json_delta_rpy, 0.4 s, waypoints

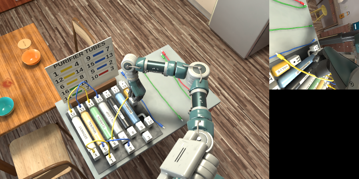R 449 -343 933, 25 33 -91, -97 9 -23, 12, tips 15 27 124, 15 66 125, 7 44 74, -10 40 67, -22 39 60. Base. Camera 132 190 2092, 25 -43 -87, -87 -49 -1

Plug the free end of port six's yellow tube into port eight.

{"arm": {"position": {"x": 10.6, "y": -80.5, "z": -38.3}, "rotation": {"roll": -17.5, "pitch": 0.5, "yaw": -3.8}, "grip": 0.12, "thumb": {"thumb_x": 0.0, "thumb_y": 0.2, "thumb_z": 0.0}, "index": {"index_x": -0.2, "index_y": 0.3, "index_z": 0.0}, "middle": {"middle_x": -0.1, "middle_y": 0.0, "middle_z": -0.1}, "ring": {"ring_x": 0.0, "ring_y": 0.1, "ring_z": 0.3}, "little": {"little_x": 0.2, "little_y": 0.0, "little_z": 0.6}}}
